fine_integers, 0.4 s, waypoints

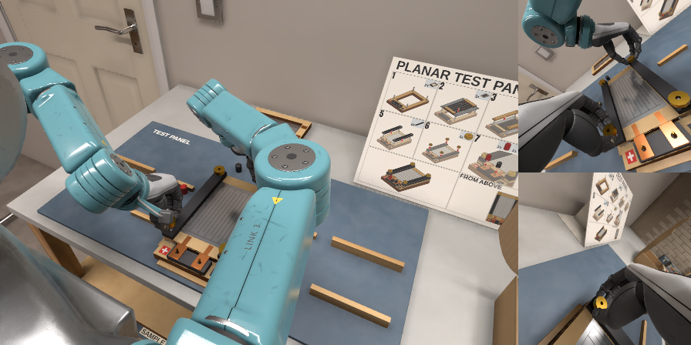R 573 -65 70, 1 0 -100, 23 -97 1, 16, tips 15 32 124, 24 63 125, 6 63 125. L 385 53 82, 0 0 -100, -97 -26 0, 17, tips 15 -31 124, 23 -64 125, 6 -62 125. Base. Camera 64 -313 614, 66 35 -67, 47 -88 0
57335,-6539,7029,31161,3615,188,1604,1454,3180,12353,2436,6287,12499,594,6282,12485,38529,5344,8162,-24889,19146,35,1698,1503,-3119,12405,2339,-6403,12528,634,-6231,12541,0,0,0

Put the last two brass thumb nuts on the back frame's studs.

57303,-6636,7912,30628,6859,-10,1839,1455,3001,12364,2415,6416,12505,592,6428,12486,38555,5313,7435,-24895,19146,36,156,1655,-4235,12099,2221,-5644,12319,573,-5721,12309,0,-2,-1
